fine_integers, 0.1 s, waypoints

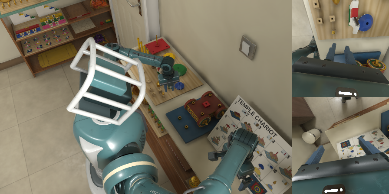R 392 -277 345, 0 0 -100, 0 100 0, 110. L 395 374 103, 4 5 -100, 99 -12 3, 28. Base. Camera 60 -592 1238, 13 64 -76, 95 -30 -9
39202,-27663,34504,0,-31411,-22,11000,39486,37422,10344,-23360,-20783,-1042,2830,0,0,0

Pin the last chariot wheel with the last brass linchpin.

39210,-27670,34466,0,-31412,-10,11000,36936,40047,7603,-23346,-20927,-233,2830,2,-21,-1
